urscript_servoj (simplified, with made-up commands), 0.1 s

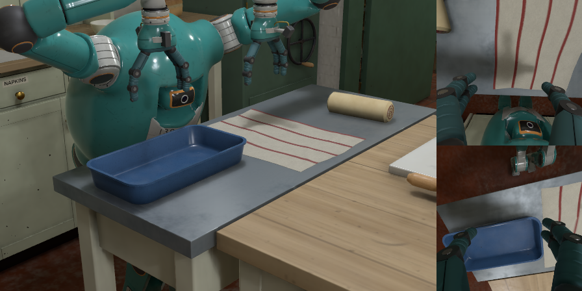R joints 155 95 -84 127 128 -102 -14, 353 -245 149, 0 0 -100, 15 99 0, 111, tips 0 -65 146, 12 63 147, -12 63 147. L joints 139 62 -68 117 -60 99 1, 385 80 125, 0 0 -100, 1 -100 0, 111, tips 0 65 146, 12 -64 147, -12 -64 147. Torso joints 321. Base. Camera 1376 -1104 521, -65 67 -36, 72 70 -2
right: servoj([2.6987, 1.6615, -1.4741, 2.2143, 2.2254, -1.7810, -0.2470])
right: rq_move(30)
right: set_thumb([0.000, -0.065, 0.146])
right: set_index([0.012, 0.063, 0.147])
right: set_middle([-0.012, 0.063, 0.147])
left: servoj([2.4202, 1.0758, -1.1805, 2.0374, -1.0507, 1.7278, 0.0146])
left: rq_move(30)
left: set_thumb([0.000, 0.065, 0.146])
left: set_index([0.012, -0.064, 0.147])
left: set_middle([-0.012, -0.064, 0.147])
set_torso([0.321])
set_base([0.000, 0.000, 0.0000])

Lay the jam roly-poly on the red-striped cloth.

right: servoj([2.6959, 1.6220, -1.4801, 2.2418, 2.2263, -1.7380, -0.0162])
right: rq_move(59)
right: set_thumb([0.000, -0.058, 0.146])
right: set_index([0.012, 0.053, 0.147])
right: set_middle([-0.012, 0.053, 0.147])
left: servoj([2.3802, 1.1407, -1.1774, 2.0055, -1.0810, 1.7573, -0.0746])
left: rq_move(60)
left: set_thumb([0.000, 0.058, 0.146])
left: set_index([0.012, -0.053, 0.147])
left: set_middle([-0.012, -0.053, 0.147])
